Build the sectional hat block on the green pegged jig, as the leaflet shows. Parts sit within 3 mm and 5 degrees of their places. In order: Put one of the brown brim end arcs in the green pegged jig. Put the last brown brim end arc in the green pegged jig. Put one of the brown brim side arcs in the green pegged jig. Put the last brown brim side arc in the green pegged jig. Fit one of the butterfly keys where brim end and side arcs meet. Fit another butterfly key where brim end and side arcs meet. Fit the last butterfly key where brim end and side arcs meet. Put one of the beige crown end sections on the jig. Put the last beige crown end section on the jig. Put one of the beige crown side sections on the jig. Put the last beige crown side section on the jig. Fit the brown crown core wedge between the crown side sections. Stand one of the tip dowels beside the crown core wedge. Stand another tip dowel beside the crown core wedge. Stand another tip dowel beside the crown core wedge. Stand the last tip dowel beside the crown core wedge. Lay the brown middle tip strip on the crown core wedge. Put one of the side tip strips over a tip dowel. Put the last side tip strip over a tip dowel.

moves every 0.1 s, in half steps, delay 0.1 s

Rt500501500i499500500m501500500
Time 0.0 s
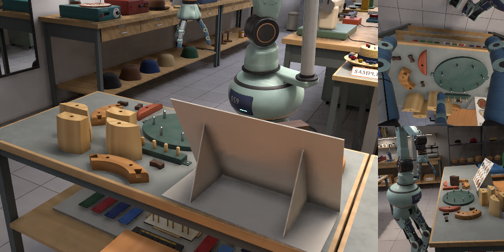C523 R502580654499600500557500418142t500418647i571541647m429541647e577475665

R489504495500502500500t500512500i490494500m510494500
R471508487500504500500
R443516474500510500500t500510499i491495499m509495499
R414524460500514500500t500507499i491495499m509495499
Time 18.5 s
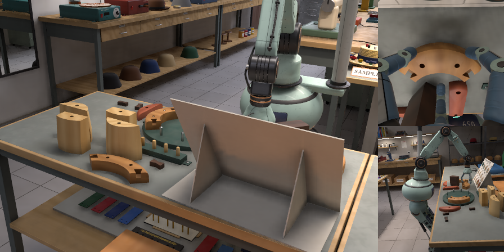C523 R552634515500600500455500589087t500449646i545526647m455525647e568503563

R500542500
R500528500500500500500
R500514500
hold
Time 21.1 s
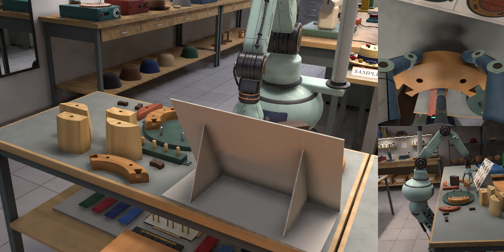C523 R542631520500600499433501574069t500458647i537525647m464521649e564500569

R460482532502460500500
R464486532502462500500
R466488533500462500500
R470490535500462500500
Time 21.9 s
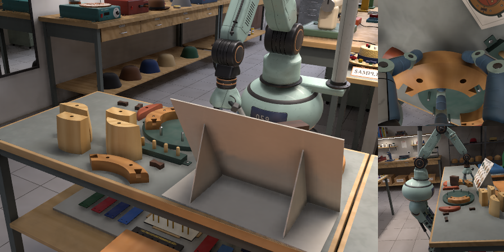C523 R528626536501600499403501523069t500458646i537525647m464521649e559495579

R487494543502462500500
R491496545500462500500
R495498548500462500500
R499498548502462500500
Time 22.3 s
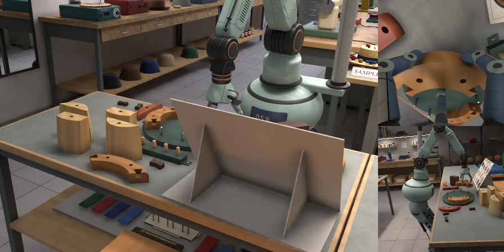C523 R526625546501600499400501494069t500458646i537525647m464521649e559492584

R501500550502462500500
R505500551500460500500
R508502553500462500500
R511504551500464502500
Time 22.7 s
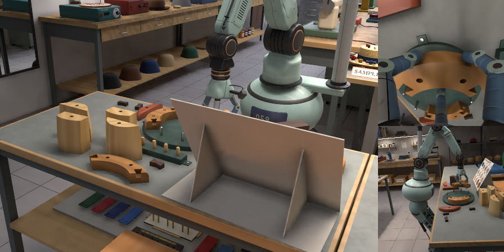C523 R528625557501600500406500466069t500458646i537526647m464521649e559489589

R509510543500470500500
R507512529502480500500
R502506514502490500500
hold
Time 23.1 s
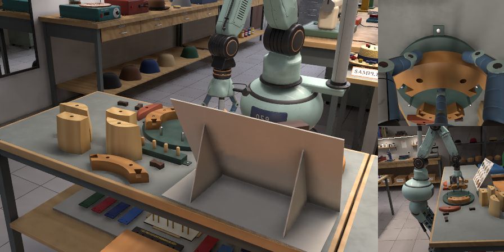C523 R529627564500600500413500451069t500458646i537526647m464521649e559488590

hold
hold
R502500500
R504500500502500502500
R504500500502500504500
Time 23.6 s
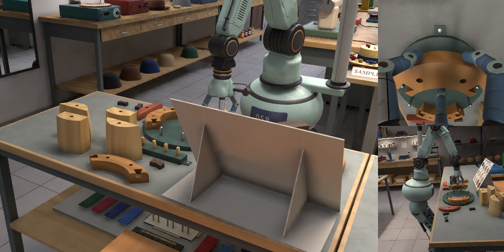C523 R529628564500600501413500451069t500458646i537526647m464521649e559488590

R504498500502500504500
R502500500502498504500
R504500502502498504500
R504502502
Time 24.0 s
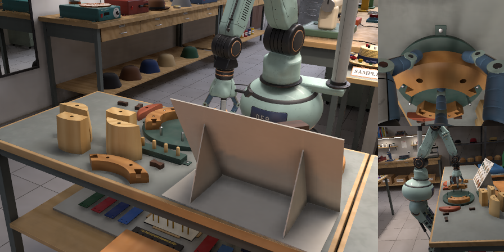C523 R530628564497600502414498450069t500458646i537526647m464521649e560488590

R504504500502500504500
R502506500
R500508500
R500508500
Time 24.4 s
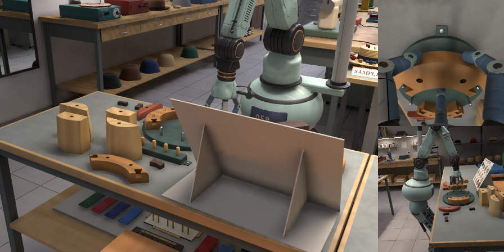C523 R531629564495600502414497450069t500458646i537526647m464521649e560489589

R500506500
R500504500
R500506500
R500508500
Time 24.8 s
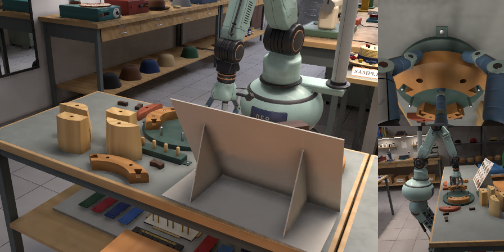C523 R531631564495600502414497450069t500458646i537526647m464521649e559490588

R500508500
R500510500
R500510502
R500510500
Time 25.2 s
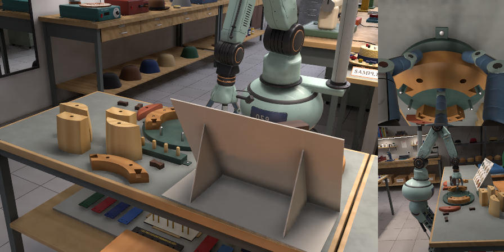C523 R531633564495600502414497450069t500458646i537526647m464521649e558491586

R500510500
R500510500
R500510500
R500510500
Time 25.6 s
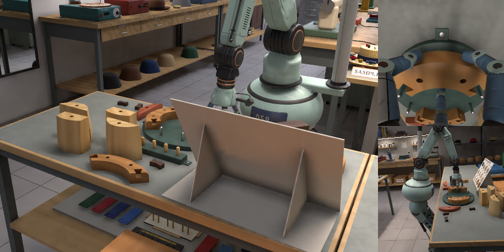C523 R531635564495600502414497450069t500458646i537526647m464521649e556492585

R500510500
R500510500
R500508500
R500506500
